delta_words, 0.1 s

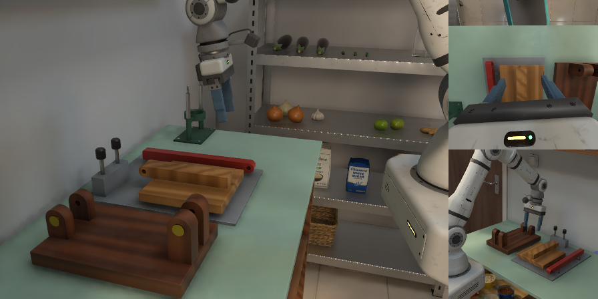R 6 261 890, 19 98 -5, -21 -1 -98, 76. Base. Camera 489, 0 37 93, 100 -1 0

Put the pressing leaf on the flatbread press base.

R left 32 down 37 away 12 cw 2 tipright 4 B500500500
